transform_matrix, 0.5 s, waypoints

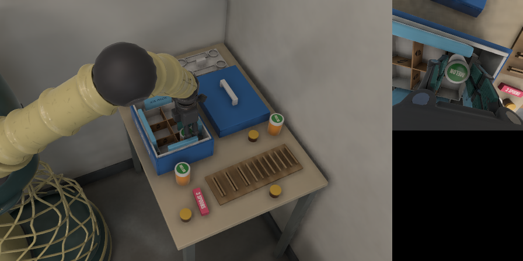R 665 -227 96, 1 -1 -100, -11 -99 0, 51. Base. Camera 278 -939 1161, 31 52 -79, 86 -51 0
matrix: 0.994 -0.105 0.009 0.665 -0.105 -0.994 -0.006 -0.227 0.009 0.005 -1.000 0.096; gripper: 0.051
base: 0.000 0.000 0.000

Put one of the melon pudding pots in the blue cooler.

matrix: 0.994 -0.113 0.006 0.665 -0.113 -0.994 0.002 -0.227 0.006 -0.002 -1.000 0.097; gripper: 0.066
base: 0.001 0.000 0.001
